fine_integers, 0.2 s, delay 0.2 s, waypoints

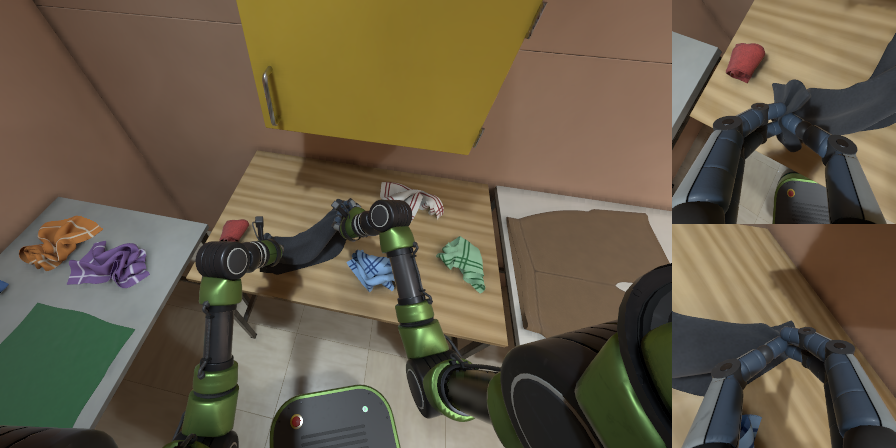R 626 -107 916, 82 15 -55, 47 -72 51, 0, tips 0 -5 142, 12 5 144, -12 7 145. L 532 122 916, 60 13 -79, -1 -98 -18, 0, tips 0 6 143, 12 -6 145, -12 -7 145. Base. Head -9 54. Camera 105 -11 1595, 57 -9 -82, -15 -99 0
62556,-10717,91629,23637,10462,13585,0,0,-503,14225,1152,452,14388,-1152,744,14484,53211,12238,91645,-28215,979,-9450,0,0,627,14288,1152,-605,14506,-1151,-669,14506,0,0,0,-1517,9508

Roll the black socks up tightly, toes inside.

64680,-13461,91642,23000,11972,13332,24,0,-133,14051,1151,393,14387,-1152,305,14308,52377,8018,91687,-28013,-829,-8765,0,0,-65,13976,1152,-192,14329,-1152,-187,14228,20,4,3,-1517,9495
